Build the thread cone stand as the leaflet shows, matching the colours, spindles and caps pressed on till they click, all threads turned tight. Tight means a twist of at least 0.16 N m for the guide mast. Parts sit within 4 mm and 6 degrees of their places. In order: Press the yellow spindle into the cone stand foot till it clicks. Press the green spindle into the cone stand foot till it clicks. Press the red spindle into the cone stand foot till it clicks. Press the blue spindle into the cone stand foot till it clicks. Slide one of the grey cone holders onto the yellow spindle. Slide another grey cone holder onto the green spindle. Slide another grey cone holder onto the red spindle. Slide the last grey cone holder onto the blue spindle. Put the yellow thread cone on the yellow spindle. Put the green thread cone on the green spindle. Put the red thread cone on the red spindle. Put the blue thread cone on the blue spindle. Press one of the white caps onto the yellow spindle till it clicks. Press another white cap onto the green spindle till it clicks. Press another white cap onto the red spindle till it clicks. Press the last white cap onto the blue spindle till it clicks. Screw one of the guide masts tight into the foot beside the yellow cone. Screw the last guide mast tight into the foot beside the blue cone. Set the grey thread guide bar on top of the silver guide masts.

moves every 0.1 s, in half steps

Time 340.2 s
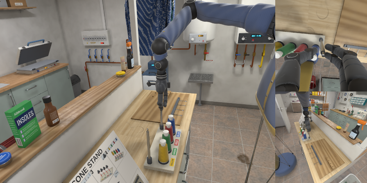C523 R528636507499600503519498598021t500478677i515521678m485521678e588506581

R505498504496406499500e520492510
R502496504497404498500
R500496503497404498500
R500498503498416499500e508494503
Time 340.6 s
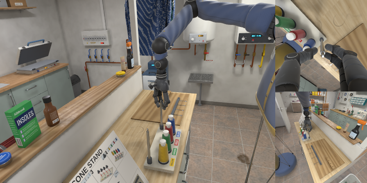C523 R529636508500600500452500588021t500478677i515521678m485521678e590504581

R500498500498444499500
R500496497500472500500
R501496498500484500500
R501496498500486500500
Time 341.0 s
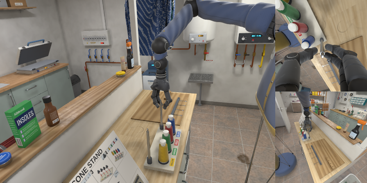C523 R528636509500600500433500575021t500478677i515521678m485521678e590502581

R501498498500486500500
R501498496500486500500e493482490
R499498494500484500500e479432469
R500496497500486500500e474408458
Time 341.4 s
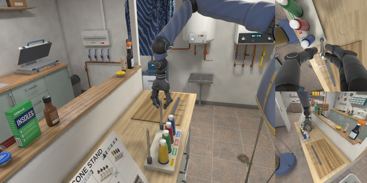C523 R528637508500600500425500567021t500478677i515521678m485521678e588496578

R502494501e488438473
Re500480493
hold
hold
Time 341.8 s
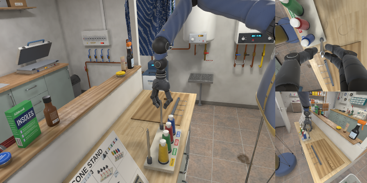C523 R528636509500600500424500565021t500478677i515521678m485521678e586487574

hold
hold
R499496494
R499496494
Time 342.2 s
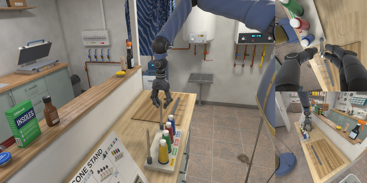C523 R528636509500600500424500566021t500478677i515521678m485521678e586487574

hold
hold
R504496498t500502500i500499500m500499500
R504494498t500505500i500496500m500496500
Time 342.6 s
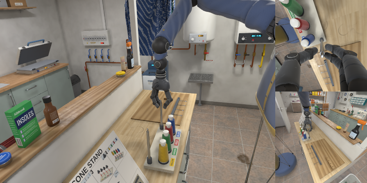C523 R528636509500600500424500566020t500478677i515521678m485521678e586487574

R504496498
Rt500505500i500496500m500496500
R502500497t500505500i500496500m500496500
Rt500505500i500496500m500496500
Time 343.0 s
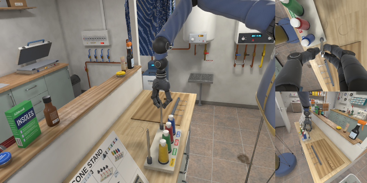C523 R529636509500600500424500566008t500485677i515517678m485515678e586487574

Rt500505500i500501500m500496500
Rt500505500m500496500
Rt500499500m500496500
Rt500499500m500495500
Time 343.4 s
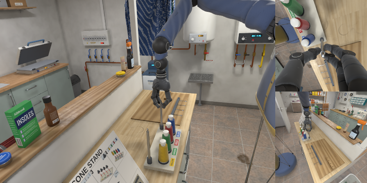C523 R529636509500600500424500566004t500488677i515518678m485511678e586487574

Rm500495500
R500498497502504501500t500506498i500497499m500499499
R501498496502524501500t500510496i500494498m500497498e510540520
R502496494500548500500t500512495i500492497m500496497
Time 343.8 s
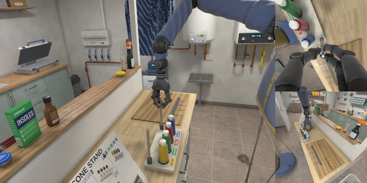C523 R529636508500600500433500574000t500490676i515517678m485507677e587490576

R502498494500572500500
R500496493502590501500t500510495i500491497m500496498
R500496493503598500500
R500496493500600500500i500492497
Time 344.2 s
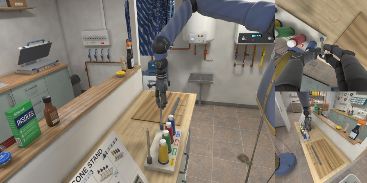C523 R529636507500600500490500600000t500490676i515516677m485504675e588496578

R500496493500598500500e504518505
R499498494502598501500
R498496493503600500500
R499496494500600500500e504522508
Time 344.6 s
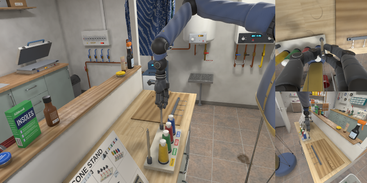C523 R528636506500600500551500586000t500490676i515516677m485504675e588500579

R499496494500600500500
R498496496500600500500e504518505
R500496497501600498500
R500496497503598500500
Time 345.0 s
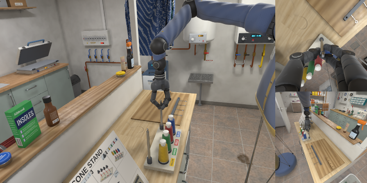C523 R527636506500600499595500531000t500490676i515516677m485504675e588503580

R500496497502598501500e504518505
R500496497500600500500
R501496498500600500500e507520508
R500496500501600498500
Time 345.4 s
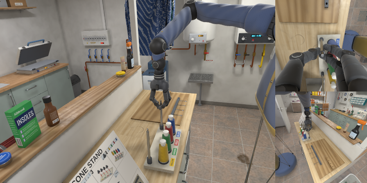C523 R525636507500600499588500452000t500489676i515515677m485504675e589507581

R500498500501600498500e500504500
R503498500500598500500e503498500
R503496500502596501500
R504496501500596500500
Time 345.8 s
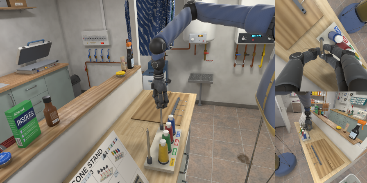C523 R525636508500600500536500407000t500489676i515515677m485504675e589507582

R506498499500598500500e508518506
R507498500501598498500
R507496498501598498500
R507496498500600500500e510518507
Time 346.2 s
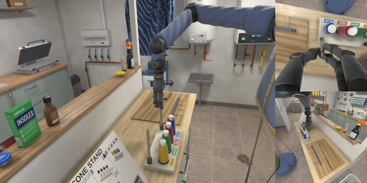C523 R525636509500600500466500406000t500489676i515515677m485504675e591511583

R510498497500600500500
R509498494500598500500i500494498
R509496494500598500500e510516507
R508498493500600500500e508514506
